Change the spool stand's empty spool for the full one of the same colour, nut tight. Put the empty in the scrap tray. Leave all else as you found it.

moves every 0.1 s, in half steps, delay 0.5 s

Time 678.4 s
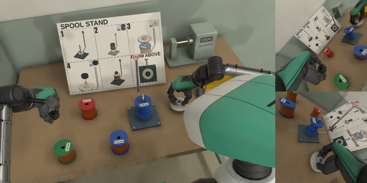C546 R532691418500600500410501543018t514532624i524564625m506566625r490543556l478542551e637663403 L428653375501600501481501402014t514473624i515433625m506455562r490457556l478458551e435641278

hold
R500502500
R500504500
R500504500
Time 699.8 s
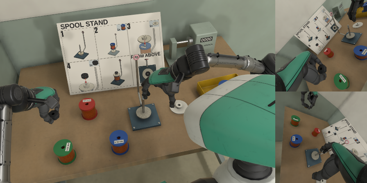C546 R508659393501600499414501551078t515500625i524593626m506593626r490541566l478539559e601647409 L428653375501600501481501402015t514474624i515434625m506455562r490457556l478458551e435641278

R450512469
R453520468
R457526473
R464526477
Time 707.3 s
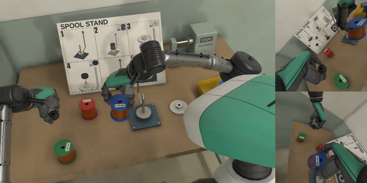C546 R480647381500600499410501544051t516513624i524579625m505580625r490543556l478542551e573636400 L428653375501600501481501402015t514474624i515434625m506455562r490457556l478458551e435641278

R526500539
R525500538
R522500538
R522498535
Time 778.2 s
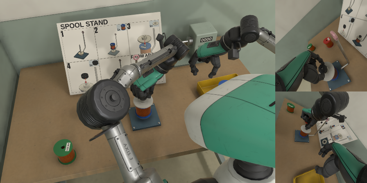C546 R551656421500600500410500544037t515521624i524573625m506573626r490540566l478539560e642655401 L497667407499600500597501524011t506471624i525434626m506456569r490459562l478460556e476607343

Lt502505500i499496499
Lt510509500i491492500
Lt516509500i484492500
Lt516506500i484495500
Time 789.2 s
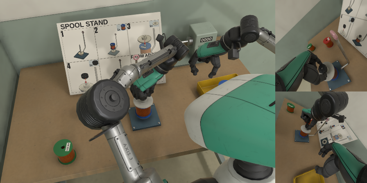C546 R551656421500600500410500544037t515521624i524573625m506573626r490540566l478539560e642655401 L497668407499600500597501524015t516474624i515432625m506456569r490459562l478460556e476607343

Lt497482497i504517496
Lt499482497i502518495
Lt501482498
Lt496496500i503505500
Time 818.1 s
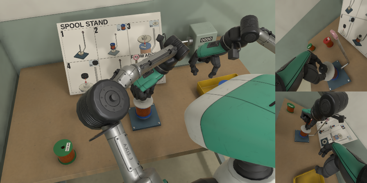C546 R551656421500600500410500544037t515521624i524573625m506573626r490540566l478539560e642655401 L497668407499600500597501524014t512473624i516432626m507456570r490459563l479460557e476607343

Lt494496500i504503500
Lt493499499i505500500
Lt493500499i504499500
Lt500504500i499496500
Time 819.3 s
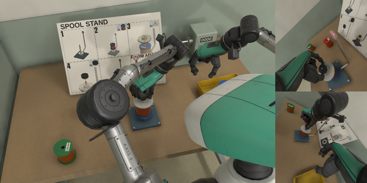C546 R551656421500600500410500544037t515521624i524573625m506573626r490540566l478539560e642655401 L497668407499600500597501524018t508475625i521428626m507456570r490459563l479460557e476607343

Lt496485497i503513497
Lt496484497i505514497
Lt495483496i506514496
Lt494482496i506515496
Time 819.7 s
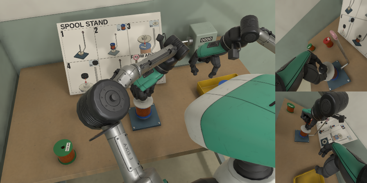C546 R551656421500600500410500544037t515521624i524573625m506573626r490540566l478539560e642655401 L497668407499600500597501524015t515474625i515432625m507456570r490459563l479460557e476607343

Lt496482497i505516496
Lt498483498i503517496
Lt500482498i501516496
Lt494495500i504503500
Lt493498499i504501500
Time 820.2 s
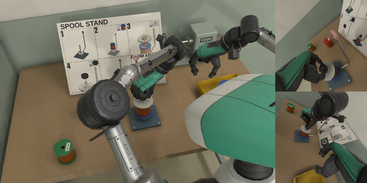C546 R551656420500600500410500544037t515521624i524573625m506573626r490540566l478539560e642655401 L497667406499600500597501525012t509471625i520432626m507456570r490459563l479460557e476607343

Lt493500499i504499500
Lt498502500i502497500
L501498499t506506500i495493500
Lt514508500i487491500
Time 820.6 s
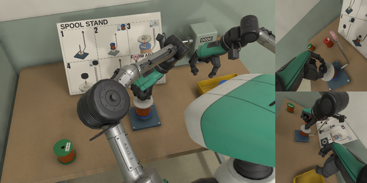C546 R551656421500600500410500544037t515521624i524573625m506573626r490540566l478539560e642655401 L497667407499600500597501525007t503469626i529437626m507456570r490459563l479460557e476607344

Lt518508500i483493500
Lt513504499i487498499
Lt507496499i494506499
Lt503488498i500513498
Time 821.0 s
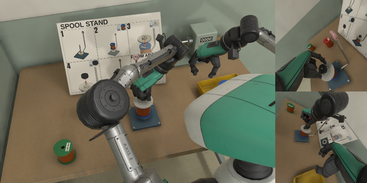C546 R551656421500600500410500544037t515521624i524573625m506573626r490540566l478539560e642655401 L497668407499600500597501524009t496469625i533435626m507456570r490459563l479460557e476607344

Lt502484497i502516497
Lt498486497
Lt497486497i503513497
Lt496485497i504513497
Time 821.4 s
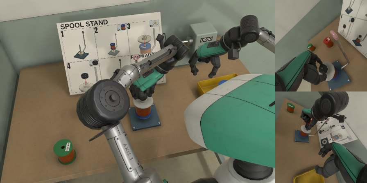C546 R551656421500600500410500544037t515521624i524573625m506573626r490540566l478539560e642655401 L497667407499600500597501524020t515476625i515428625m507456570r490459563l479460557e476607343

Lt496484497i505514497
Lt495483497i505515497
Lt497484497i505516496
Lt498483498i505516496
Lt499483498i503517496
L500500506i500517496
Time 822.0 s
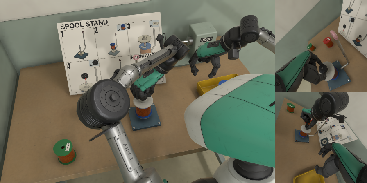C546 R551656421500600500410500544037t515521624i524573625m506573626r490540566l478539560e642655401 L497667407499600500597501525015t514474625i516432625m507456570r490459563l479460557e476607343

Lt495498499i504502499
Lt494500499i505500500
Lt494501499i503498500
Lt501505500i498495500
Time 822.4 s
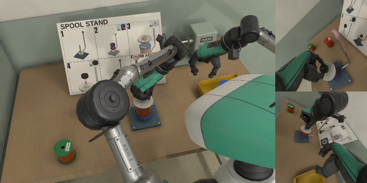C546 R551656420500600500410500544037t515521624i524573625m506573626r490540566l478539560e642655401 L497667406499600500597501525009t505469625i525434626m507456570r490459563l479460557e476607343

Lt510508500i490492500
Lt517509500i484492500
Lt517506500i485495500
Lt510499499i491502499
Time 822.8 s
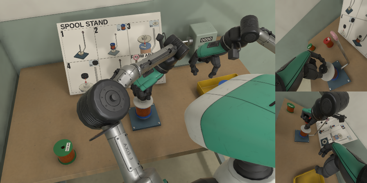C546 R551656421500600500410500544037t515521624i524573625m506573626r490540566l478539560e642655401 L497667407499600500597501525006t498468625i532437626m507456570r490459563l479460557e476607344

Lt504490498i498510498
Lt501485497i501515497
Lt498485497i502514497
Lt497486497
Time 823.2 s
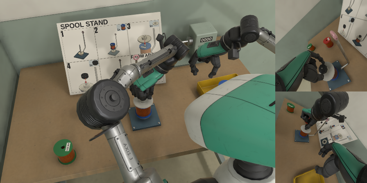C546 R551656421500600500410500544037t515521624i524573625m506573626r490540566l478539560e642655401 L497667407499600500597501524017t506474625i523429626m507456570r490459563l479460557e476607343

Lt496486497i503513497
Lt495485497i504514497
Lt494484497i506514497
Lt493482497i506515497
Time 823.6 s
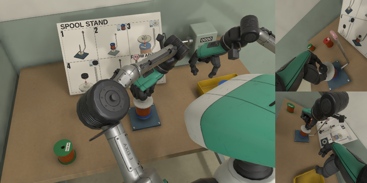C546 R551656421500600500410500544037t515521624i524573625m506573626r490540566l478539560e642655401 L497667407499600500597501524014t516474624i515432625m507456569r490459563l479460557e476607343

Lt493481497i506516496
Lt498482498i504517496
Lt500483498i502517496
Lt503487499i499513497
Lt500492499i500507498
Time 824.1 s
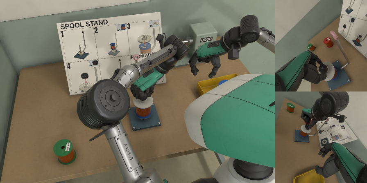C546 R551656421500600500410500544037t515521624i524573625m506573626r490540566l478539560e642655401 L497667407499600500597501525015t514474625i518432626m507456570r490459563l479460557e476607343

Lt495499499i503501500
Lt493500499i504498500
Lt498503499i500495500
Lt506507500i492492500
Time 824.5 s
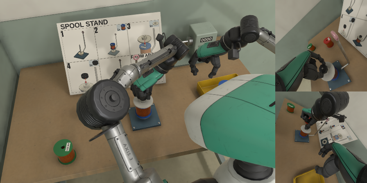C546 R551656421500600500410500544037t515521624i524573625m506573626r490540566l478539560e642655401 L497667407499600500597501525007t502468625i529437626m507456570r490459563l479460557e476607343

Lt514509500i486492500
Lt516508500i485494500
Lt499499500i501501500
Lt503502500i497500500m500500504r500500502l500501501
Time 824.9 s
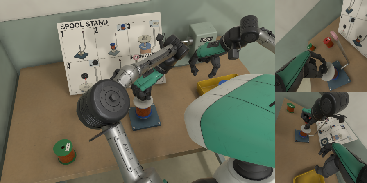C546 R551656421500600500410500544037t515521624i524573625m506573626r490540566l478539560e642655401 L497667407499600500597501525006t497468625i533437626m507456570r490459563l479460557e476607343

Lt504502499i496500499m500500505l500501503
Lt507501499i493502499
Lt504504499i497498499r500500502
Li499497500
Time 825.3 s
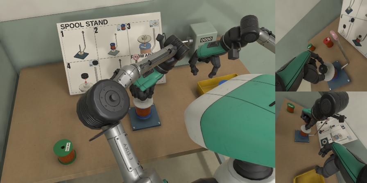C546 R551656421500600500410500544037t515521624i524573625m506573626r490540566l478539560e642655401 L497667407499600500597501524019t510476625i520428626m507456570r490459563l479460557e476607343

L499500499
hold
L500500500
hold
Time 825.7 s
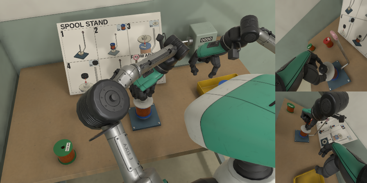C546 R551656421500600500410500544037t515521624i524573625m506573626r490540566l478539560e642655401 L497667407499600500597501524020t514477624i516429625m507456574r490459564l479461559e476607343

hold
L500502500
hold
hold
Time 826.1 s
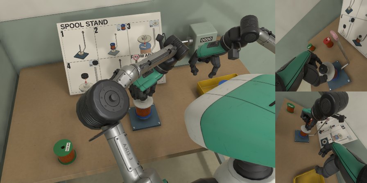C546 R551656421500600500410500544037t515521624i524573625m506573626r490540566l478539560e642655401 L497667407499600500597501524025t515481624i515426625m507456574r490459566l479461560e476607343

L500500500
hold
L501500501
hold
L500502500
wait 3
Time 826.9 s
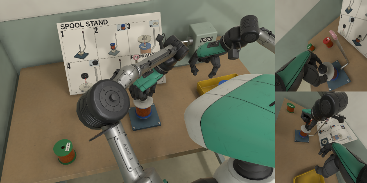C546 R551656421500600500410500544037t515521624i524573625m506573626r490540566l478539560e642655401 L497668407499600500597501524025t515481624i515426625m507456574r490459566l479461560e476608344

L500496500
hold
L501496499
L500496497
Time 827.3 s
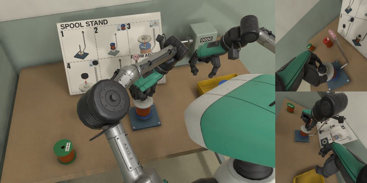C546 R551656421500600500410500544037t515521624i524573625m506573626r490540566l478539560e642655401 L497668407499600500597501524025t515481624i515426625m507456574r490459566l479461560e476608344

L499494499
L500494500
L500496500
hold
hold
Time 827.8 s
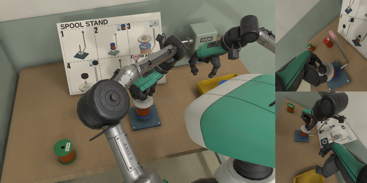C546 R551656421500600500410500544037t515521624i524573625m506573626r490540566l478539560e642655401 L497668407499600500597501524025t515481624i515426625m507456574r490459566l479461560e476608344

Lt500495500i500505500
hold
Li500505500
Lt500497500i500505500
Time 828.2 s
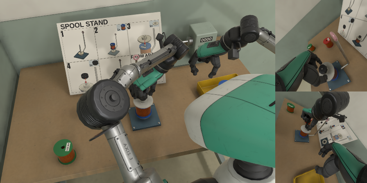C546 R551656421500600500410500544037t515521624i524573625m506573626r490540566l478539560e642655401 L497667407499600500597501524025t515481624i515426625m507456574r490459566l479461560e476607344

Lt500497500i500505500
Lt500501500i500501500
Lt500496499i501505498m500500499r500500499l500500499
Lt500491498i501510497m500500497r500500497l500500497
Lt501488498i502512497l501500497
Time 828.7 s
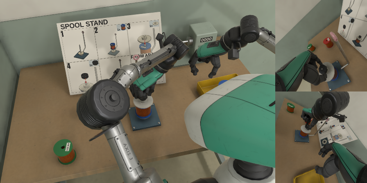C546 R551656421500600500410500544037t515521624i524573625m506573626r490540566l478539560e642655401 L497667407499600500597501524017t515476624i515431626m507456574r490459566l479461560e476607344

Lm500500497r500500497
Lt501488497i502512497m500500497r500500497l501499498
Lt500489497m500500497l500500498
Lm500500497r499500497l500500498
Lm500500497r499500497l500500498
hold
Lm500500497r500499497l500499498
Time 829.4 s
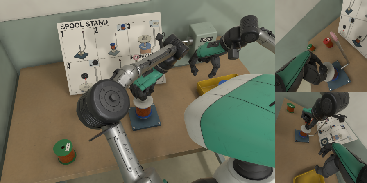C546 R551656421500600500410500544037t515521624i524573625m506573626r490540566l478539560e642655401 L497667407499600500597501524015t516475624i516433625m507456571r491459563l479461557e476607344

hold
Lm500500497l500499498
hold
Lm500499498r500498499l500499499
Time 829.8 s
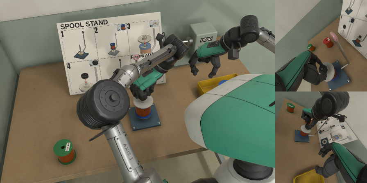C546 R551656421500600500410500544037t515521624i524573625m506573626r490540566l478539560e642655401 L497667407499600500597501525015t516474624i515433625m507456567r490460559l479460554e476607344

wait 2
L500498500500508500500
L500498500500520500500
L500498500500528500500
L500498500500530500500
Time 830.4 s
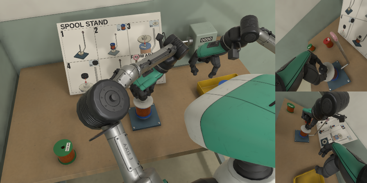C546 R551656421500600500410500544037t515521624i524573625m506573626r490540566l478539560e642655401 L497667407499600500597501524015t516474624i515433625m507455563r490458556l478458551e476607344

L500500500500532500500
L500500500500532500500
L501500499500532500500t496489497
L500498497500532500500
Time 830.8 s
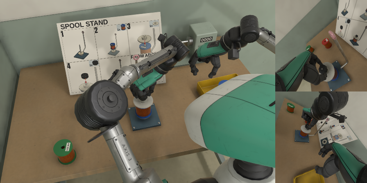C546 R551656421500600500410500544037t515521624i524573625m506573626r490540566l478539560e642655401 L497667407499600500599501515016t517475624i515433625m507455562r490457556l478458551e475607343

L500498497500532500500
L500498497500530500500
L500498494500530500500t494490498
L501500499500532500500
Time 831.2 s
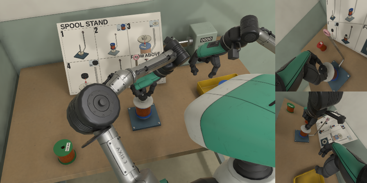C546 R551656421500600500410500544037t515521624i524573625m506573626r490540566l478539560e642655401 L497667408499600500600501492015t519474624i515433625m507455562r490457556l478458551e471607340

L501500501499532499500
L501500501499532499500
L503500500500532500500
L501500499500532500500
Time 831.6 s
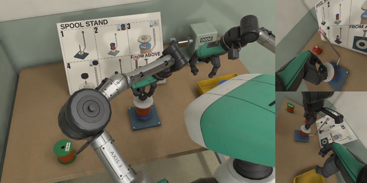C546 R551656421500600500410500544037t515521624i524573625m506573626r490540566l478539560e642655401 L497667408499600501595501470015t519474624i515433625m507455562r490457556l478458551e467607336

L501500499500532500500
L501500499500532500500t494490498i502513497
L497498497500524500500
hold
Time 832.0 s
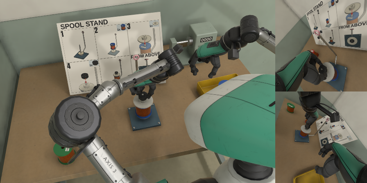C546 R551656421500600500410500544037t515521624i524573625m506573626r490540566l478539560e642655401 L497667408499600500586501448015t518474624i515433625m507455562r490457556l478458551e462608332

hold
L497500497
hold
L497500497500518500500
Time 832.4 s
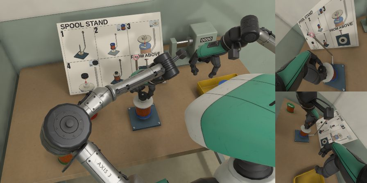C546 R551656421500600500410500544037t515521624i524573625m506573626r490540566l478539560e642655401 L498667408499600501571501430013t517473624i515434625m507455562r490457556l478458551e457610329

L499500499499548501500
L498500496499570501500
L497500497500578500500t493491497
L497500497499578499500
L496500496499578501500t490493497
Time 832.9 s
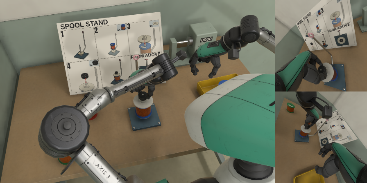C546 R551656421500600500410500544037t515521624i524573625m506573626r490540566l478539560e642655401 L498667408499600501570501428013t518473624i515434625m507455562r490457556l478458551e456610328

L496500499500578500500t497491498i501509498
L494500500499578499500t496492498
L493498499499578499500t496493498i501507498
L496498499500578500500t494493498i501507498
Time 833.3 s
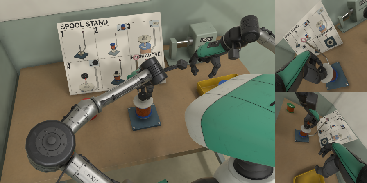C546 R551656421500600500410500544037t515521624i524573625m506573626r490540566l478539560e642655401 L499667408499600500531501405009t520471624i516437624m507455562r490457556l478458551e448617321

L496498499500578500500
L494498497499578499500t493495499
L496500496499578499500t493495499i501505499
L497498497499578499500t493496499
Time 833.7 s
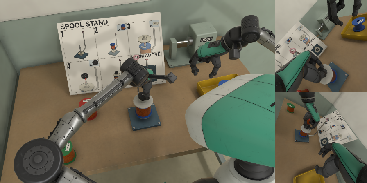C546 R551656420500600500410500544037t515521624i524573625m506573626r490540566l478539560e642655401 L500667408498600500474499403002t523466623i517443623m507455562r490457556l478458551e442625317

L497498497499578499500t493497499i500504499
L497498497499578499500t493497499i500505498
L496500499497578500500
L500500500500500500500t493498500
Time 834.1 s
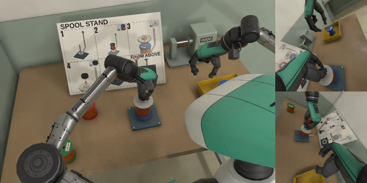C546 R551656420500600500410500544037t515521624i524573625m506573626r490540566l478539560e642655401 L501667406498600500425499433000t524461622i517447623m507455562r490457556l478458551e441633320

hold
hold
Lt494498499i501506498
hold
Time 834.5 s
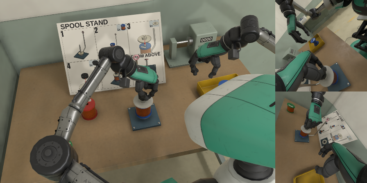C546 R551656420500600500410500544037t515521624i524573625m506573626r490540566l478539560e642655401 L501667405499600501401499485000t524457621i517448623m507455562r490457556l478458551e445639330

L500500500500500500500t494497499
Lt494500500i501503499m500500502r500500501l500500501
Lt493510502i499492501m500501505r500502504l501502504
Lt493520503i498481502m499500506r500502508l501502506
